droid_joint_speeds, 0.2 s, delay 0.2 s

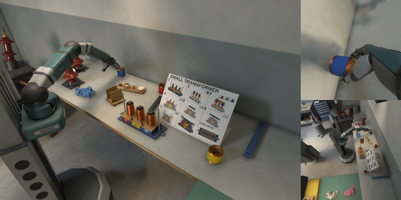R joints -41 65 61 3 -52, 671 508 81, 61 -10 -79, 17 99 0, 63, tips 17 7 125, 22 85 125, 4 85 125. Torso joints 598. Base. Camera 182 -974 814, 38 73 -57, 87 -48 -4

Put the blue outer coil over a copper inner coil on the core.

[-0.01, -0.62, 1.01, -0.39, 0.01, 0.50, -0.005, 0.000, -0.002, 0.000, 0.000, 0.000, 0.000, 0.000, 0.000, 0.000, 0.000, 0.000, 0.00]
